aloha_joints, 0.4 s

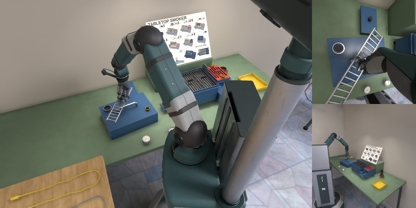R joints 51 38 96 48 57, 404 -367 181, 16 60 -78, -27 -74 -62, 0, tips 37 61 113, 20 50 123, 5 41 112. Torso joints 650. Base. Camera 132 456 960, 7 -72 -69, -100 -7 -3
[0.890, 0.665, 1.682, 0.841, 0.997, 0.00, 0.037, 0.061, 0.113, 0.020, 0.050, 0.123, 0.005, 0.041, 0.112, 0.650, 0.000, 0.000, 0.000]

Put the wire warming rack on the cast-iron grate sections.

[1.092, 0.620, 1.666, 0.922, 1.032, 0.00, 0.025, 0.063, 0.114, 0.021, 0.049, 0.122, 0.005, 0.041, 0.112, 0.650, 0.000, 0.000, 0.000]
